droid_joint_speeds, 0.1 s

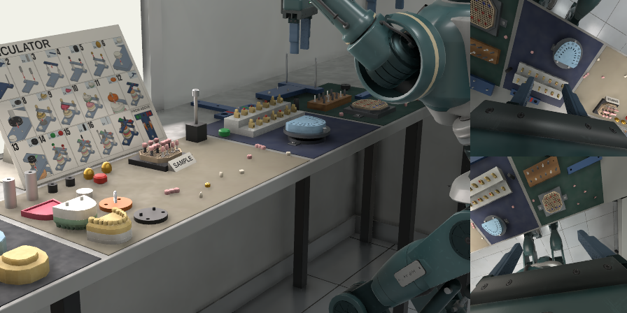R joints 143 39 -103 109 -45 97 -111, 325 -136 291, 0 0 -100, 0 -100 0, 110. L joints 139 27 -119 103 -49 81 -100, 403 103 210, 0 0 -100, -33 95 0, 56. Torso joints 273. Base. Camera -822 1534 553, 67 -67 -31, -70 -71 0

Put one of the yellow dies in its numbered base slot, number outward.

[0.00, 0.00, 0.00, 0.01, 0.00, 0.00, 0.00, 0.00, -0.11, -0.13, -0.16, -0.15, -0.03, -0.15, 0.56, 0.81, 0.002, 0.000, 0.000, 0.00]
